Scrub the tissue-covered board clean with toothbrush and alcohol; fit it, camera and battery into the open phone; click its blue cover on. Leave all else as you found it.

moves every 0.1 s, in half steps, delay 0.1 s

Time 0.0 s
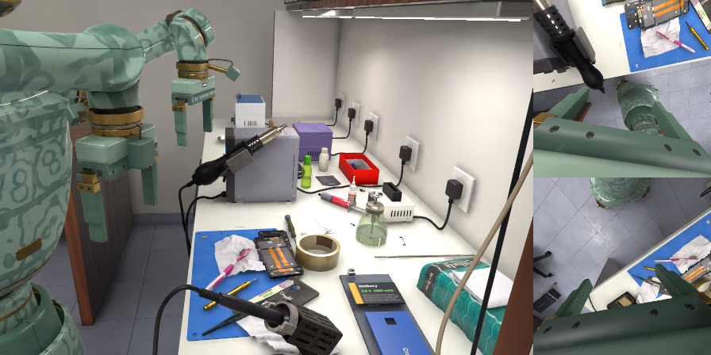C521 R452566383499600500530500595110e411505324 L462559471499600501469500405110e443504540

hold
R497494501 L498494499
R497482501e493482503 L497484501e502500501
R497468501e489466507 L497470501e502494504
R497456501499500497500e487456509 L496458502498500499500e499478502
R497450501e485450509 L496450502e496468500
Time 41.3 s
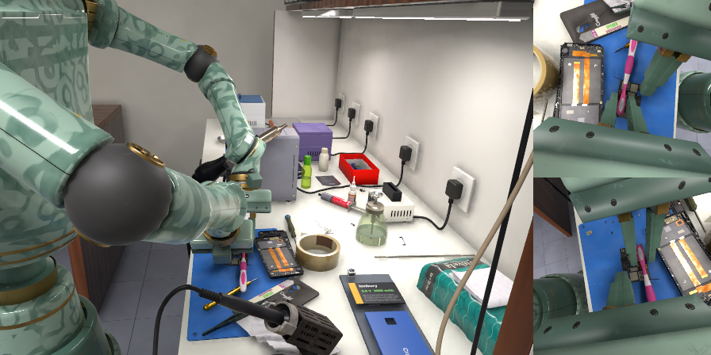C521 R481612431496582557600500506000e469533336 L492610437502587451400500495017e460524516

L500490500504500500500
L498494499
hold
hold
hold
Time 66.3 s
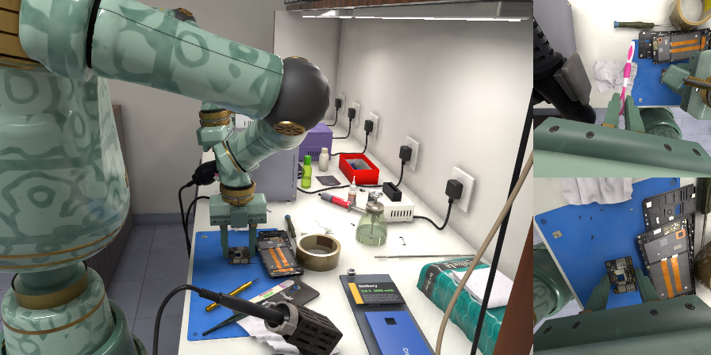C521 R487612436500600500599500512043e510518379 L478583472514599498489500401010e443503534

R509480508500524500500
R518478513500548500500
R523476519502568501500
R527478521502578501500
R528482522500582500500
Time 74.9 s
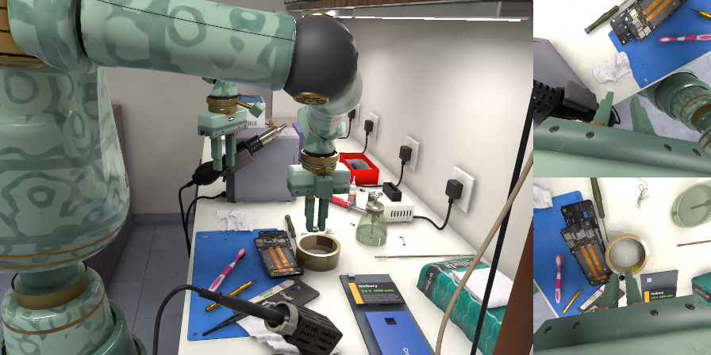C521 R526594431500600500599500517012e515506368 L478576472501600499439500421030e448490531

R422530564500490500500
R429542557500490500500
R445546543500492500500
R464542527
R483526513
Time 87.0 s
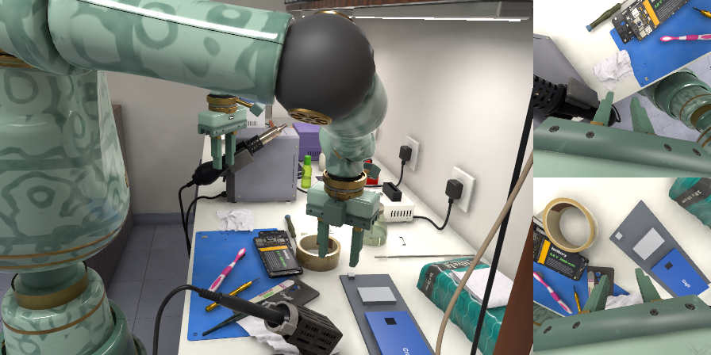C521 R533595406501600501587499451046e514506344 L477575473500600500440500420030e448489531

R582530410497424501500
R561542432498442499500
R539544456498464499500
R520528479498484499500
R506510494
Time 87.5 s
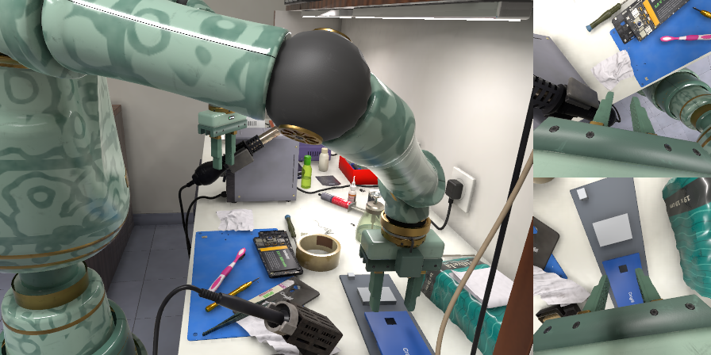C521 R553605385500600500600500507046e512509340 L477575473500600500440500420030e448489531

hold
hold
hold
hold
R498504499500500500540
R498508499500500500540
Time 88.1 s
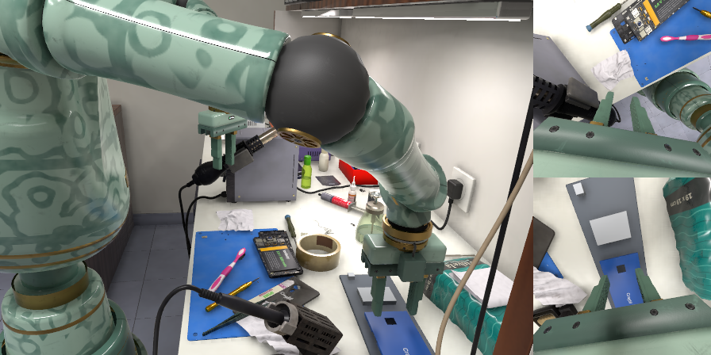C521 R553605385500600500600500508046e512510340 L477575473500600500440500420030e448489531

R498510499500500500540
R498512499500500500540
R500512500500498500540
R500512500500498500525
R500516500
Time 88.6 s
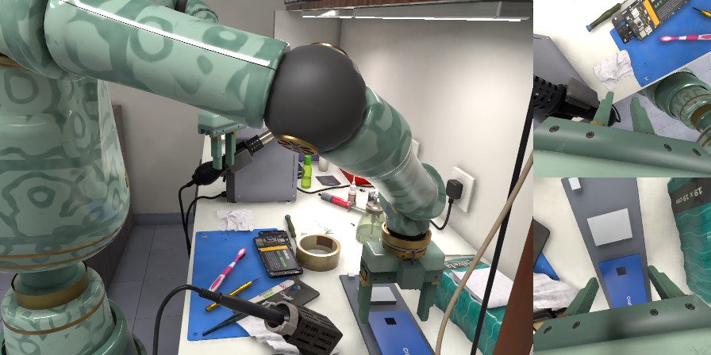C521 R553609384500600500600500509088e512512341 L477575473500600500440500420030e448489531

R498520499
R498512499
hold
hold
R500500500500500500478
hold
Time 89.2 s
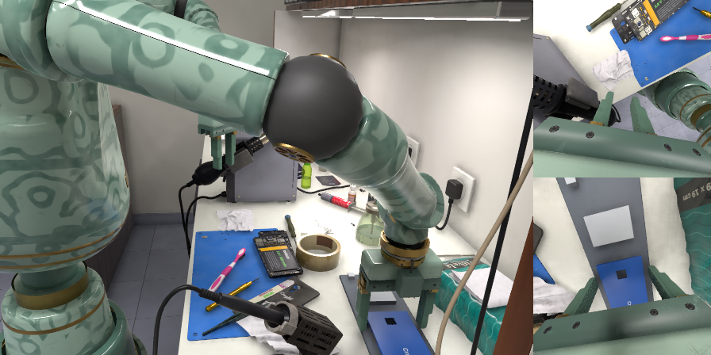C521 R553612384500600500600500509088e512514342 L477575473500600500440500420030e448489531

hold
hold
R500496500
R500488500
R498478503
R493462515
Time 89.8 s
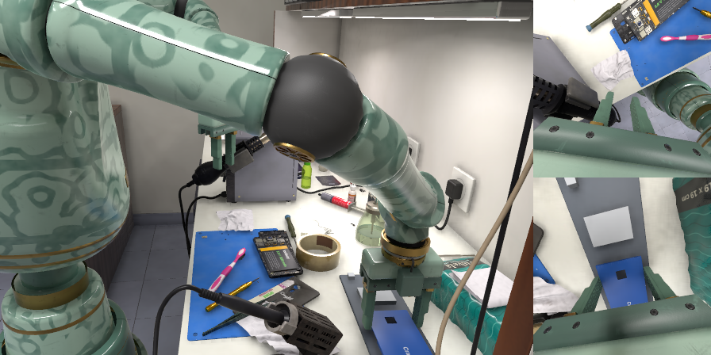C521 R553611384500600500600500509072e512514342 L477576473500600500440500420030e448489531

R486446534500498500500
R465440560500496500500
R443440580500492500500
R427452591499490502500
R416466593499492502500
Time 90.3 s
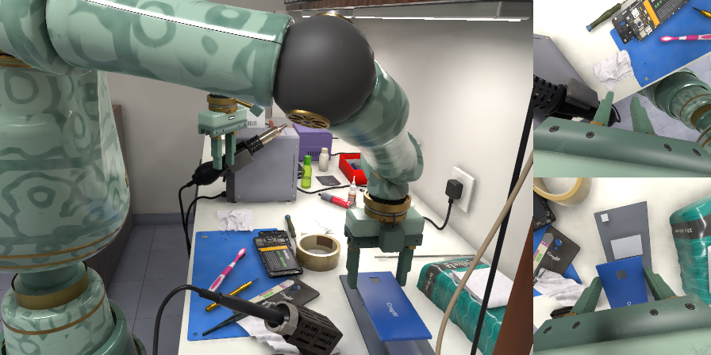C521 R546597397501600500599499512072e514505343 L477576473500600500440500420030e448489531

R410482595500492500500
R407492593502490501500
R405502592502490501500
R404514589500492500500
R406530585500492500500e493524590
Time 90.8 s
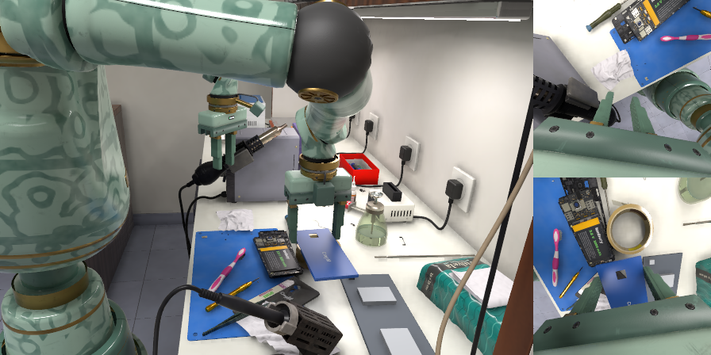C521 R521593422500600500598500521072e516503358 L477575473500600500440500420030e448489531

R415542579500492500500
R436550557502494501500
R460550534502496501500
R482532514
hold
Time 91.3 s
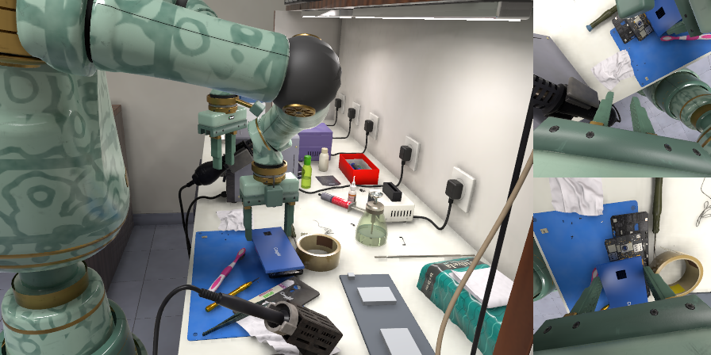C521 R502604439500600500596500526072e512512377 L477576473500600500440500420030e448489531

hold
hold
R505504515
R511510531
R512512538500498500500
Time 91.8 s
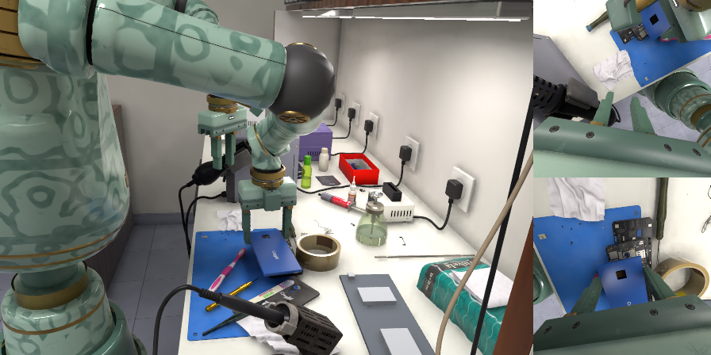C521 R502606442499600500596501527072e511514379 L477575473500600500440500420030e448489531

R509510534501498498500
R506510520
R503508507
R500508500
R500510500
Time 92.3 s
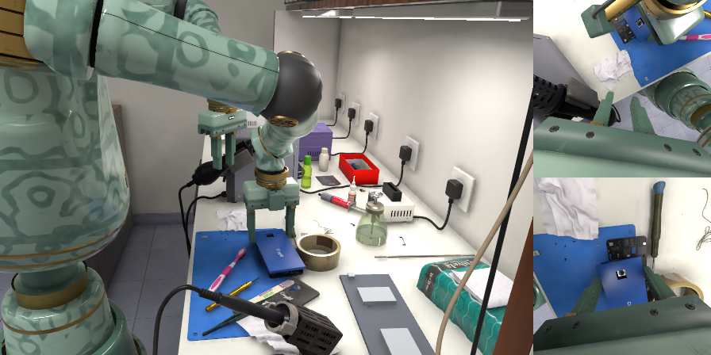C521 R504609448500600500596500527072e508517385 L477575473500600500440500420030e448489531

R497506501498500496500
R496502500497500493500
R498500499
R502500497
R504502498500500504500
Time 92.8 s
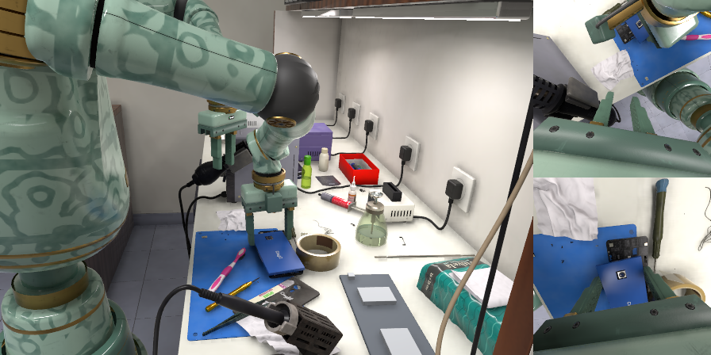C521 R503611448503600499596497527072e508518387 L477575473500600500440500420030e448489531

R503502499501500506500
R501502498
R501500498502500501500
R498500499
hold
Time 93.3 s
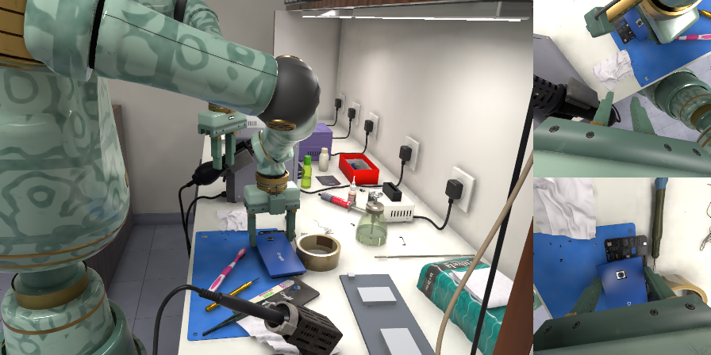C521 R504611447500600500596500527072e508518386 L477575473500600500440500420030e448489531

hold
hold
R500498500500500500510
R500498500500500500508
hold
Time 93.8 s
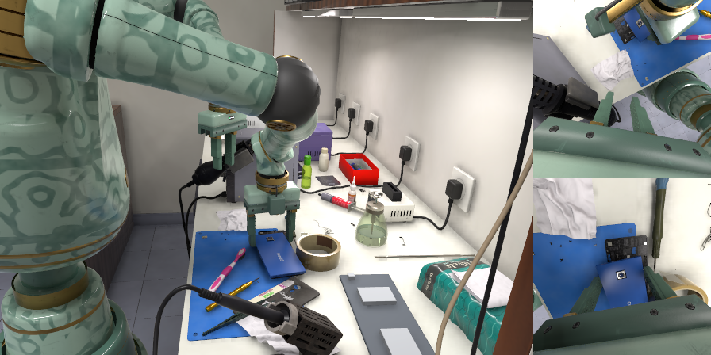C521 R504611447500600500596500528083e508518386 L477575473500600500440500420030e448489531

hold
R500494500
R498486499
R498484499
R498490499
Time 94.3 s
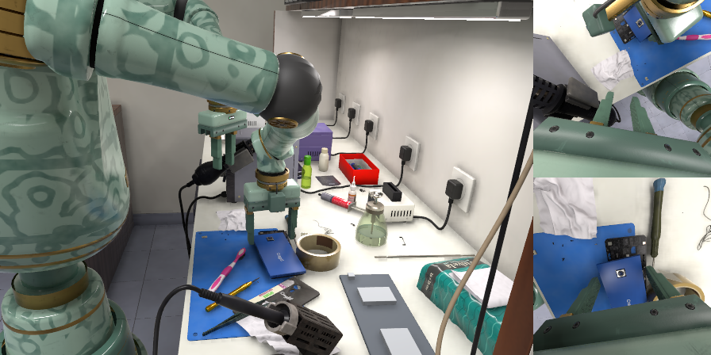C521 R504610447500600500596500527080e508517385 L477575473500600500440500420030e448489531

hold
hold
hold
R501500484500500500460
R504500467500500500460
R506500461500500500467
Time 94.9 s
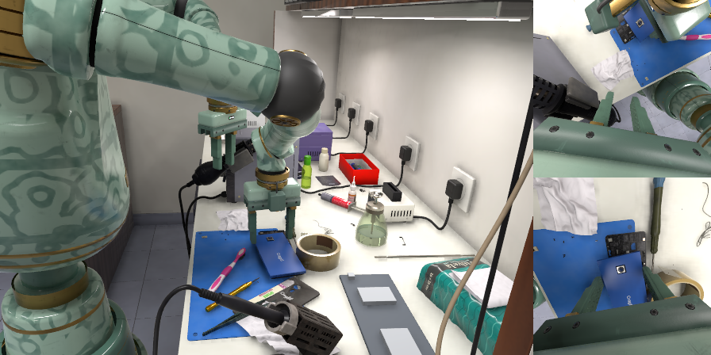C521 R504609445500600500596500527054e509516384 L477576473500600500440500420030e448489531

R506500461
R504502467
R504504474
R502508485
R499510494
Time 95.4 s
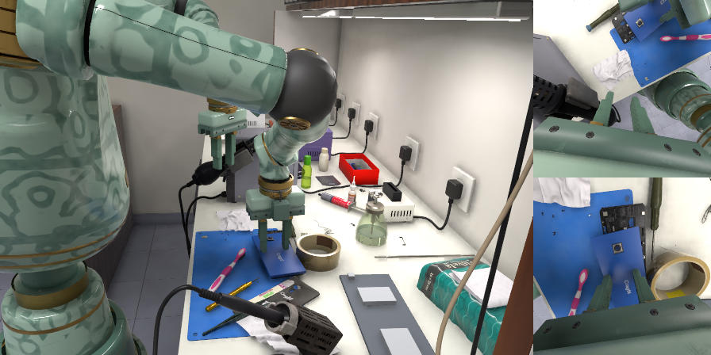C521 R506610437500600500596500527036e511515376 L477575473500600500440500420030e448489531

R498508499
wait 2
R500508500
R500514500
R500518500
R500520500
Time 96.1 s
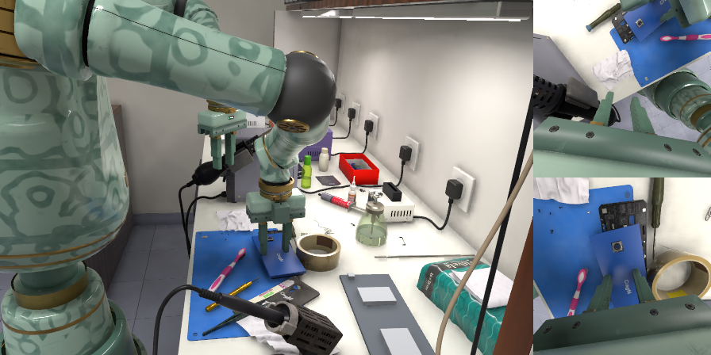C521 R506610436500600500596500527036e511516376 L477575473500600500440500420030e448489531

R498520499 L502500501
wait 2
R498502499
R498480499
R498456496
R493436493
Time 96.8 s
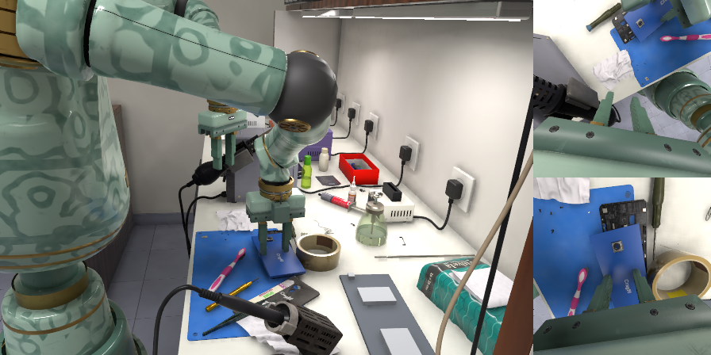C521 R506610436500600500596501528036e512515375 L477576473500600500440500420030e448489531

R489426488
R488420485
R488418485
R487424487
R492452490
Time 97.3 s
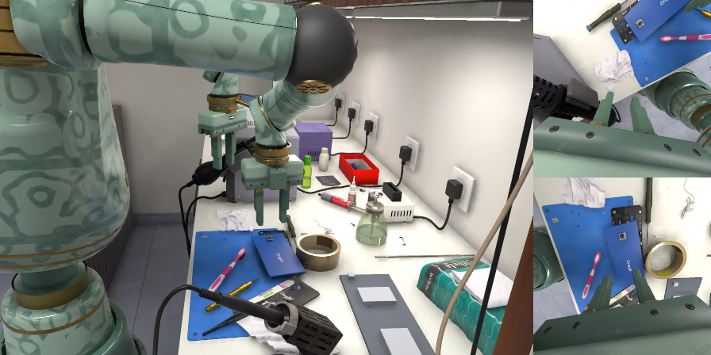C521 R504589433500600500596500528036e515502369 L477575473500600500440500420030e448489531

R496484495
hold
hold
hold
hold
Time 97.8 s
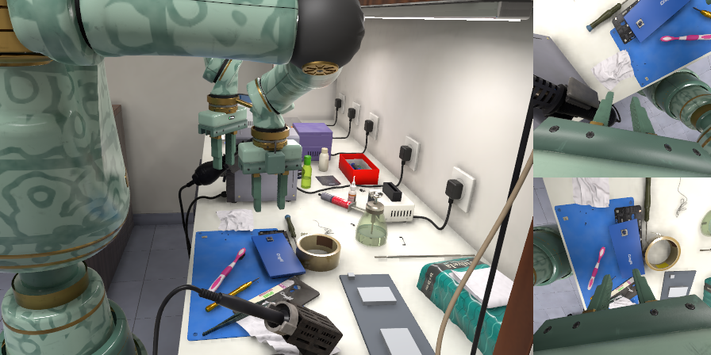C521 R503583432500600500596500528036e516498368 L477575473500600500440500420030e448489531

hold
hold
hold
hold
hold
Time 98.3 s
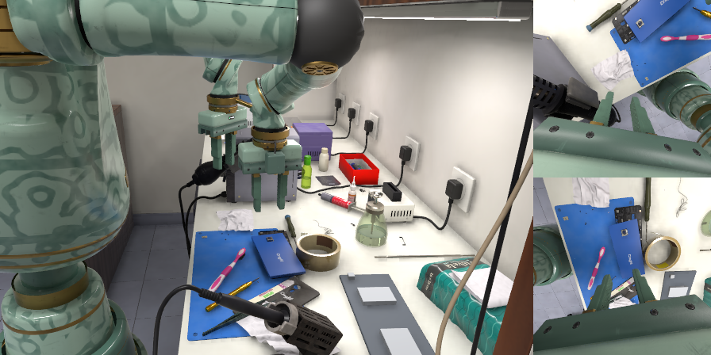C521 R503583432500600500596500528036e516498368 L477575473500600500440500420030e448489531

hold
hold
hold
hold
hold
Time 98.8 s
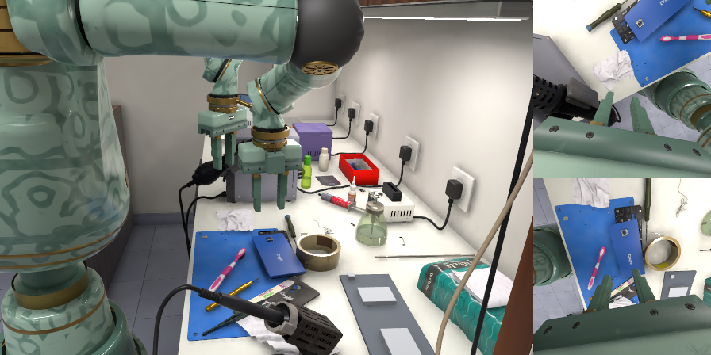C521 R503583432500600500596500528036e516498368 L477575473500600500440500420030e448489531

done
